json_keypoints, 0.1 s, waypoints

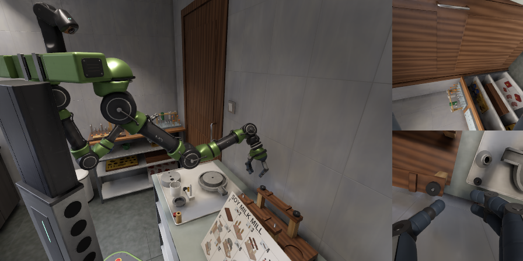R 518 -683 232, -1 0 -100, 29 96 0, 36, tips 0 -27 146, 12 26 147, -12 26 147. L 599 57 341, 90 -28 -33, -30 14 -94, 126, tips 0 103 127, 12 -102 129, -12 -102 129. Base. Camera -381 -786 805, 83 43 -36, 46 -89 -1
{"right": {"points": [519.0, -682.9, 351.9, 510.3, -709.8, 232.0, 526.4, -655.9, 231.9], "thumb": [0.0, -27.2, 145.6], "index": [11.5, 26.1, 146.6], "middle": [-11.5, 26.3, 146.7]}, "left": {"points": [490.5, 91.4, 379.9, 576.6, 67.4, 271.6, 620.6, 47.4, 409.5], "thumb": [0.0, 102.8, 126.9], "index": [11.5, -102.1, 128.8], "middle": [-11.5, -102.1, 128.8]}, "base": [0.0, 0.0, 0.000]}

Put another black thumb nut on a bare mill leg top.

{"right": {"points": [543.2, -643.9, 302.1, 542.3, -671.7, 182.0, 544.1, -615.3, 182.2], "thumb": [0.0, -28.2, 144.7], "index": [11.5, 25.8, 146.5], "middle": [-11.5, 26.4, 146.6]}, "left": {"points": [490.3, 91.5, 379.2, 576.4, 67.3, 270.9, 620.3, 47.4, 408.8], "thumb": [0.0, 102.8, 127.1], "index": [11.5, -102.4, 128.6], "middle": [-11.5, -102.4, 128.6]}, "base": [0.3, 0.6, 0.000]}
